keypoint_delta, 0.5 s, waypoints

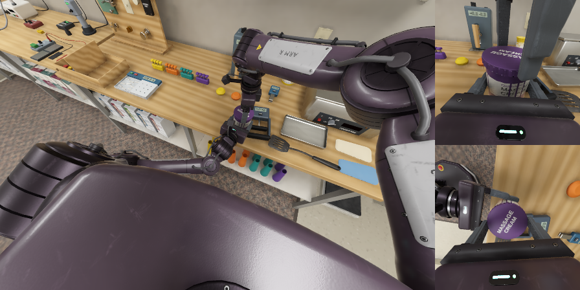R 114 474 426, 1 100 1, 13 -1 99, 85. L 115 536 431, 47 20 86, 87 0 -48, 78. Camera 633, 0 87 49, 100 0 0

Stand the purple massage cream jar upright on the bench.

R500499500587499542409500454 L499501500493496504511497494
